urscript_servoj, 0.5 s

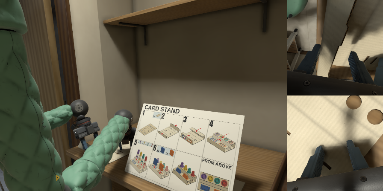R joints 3 4 -24 100 15 -74 -21, 659 10 18, 34 34 -88, 70 -71 0, 45. L joints -5 15 -22 116 29 -94 114, 507 79 48, 3 -35 -94, 99 -8 7, 55. Torso joints 926. Base. Camera -34 -711 464, 75 63 -18, 63 -77 -6
servoj([0.0542, 0.0702, -0.4158, 1.7518, 0.2602, -1.2964, -0.3586]) # right
rq_move(152) # right
servoj([-0.0897, 0.2562, -0.3849, 2.0252, 0.5066, -1.6363, 1.9973]) # left
rq_move(128) # left
set_torso([0.926])
set_base([0.000, 0.000, 0.0000])

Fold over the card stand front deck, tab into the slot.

servoj([0.0560, 0.0711, -0.4213, 1.7258, 0.2594, -1.2890, -0.3670]) # right
servoj([-0.0821, 0.2541, -0.3844, 2.0220, 0.5039, -1.6312, 1.9949]) # left
rq_move(130) # left
set_torso([0.924])
set_base([0.000, 0.000, -0.0002])
